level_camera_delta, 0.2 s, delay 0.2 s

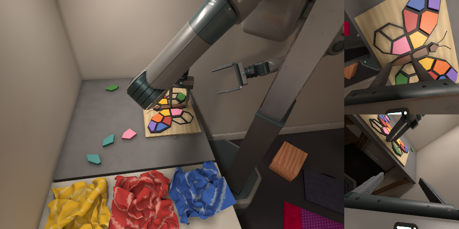R 300 634 960, -91 40 3, -27 -66 71, 128. L 68 669 785, 1 100 0, -99 1 10, 73. Base. Camera 691, 3 69 72, 100 -5 0

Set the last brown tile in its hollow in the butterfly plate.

R500500500500500500500 L500505499500499501515 B500500500
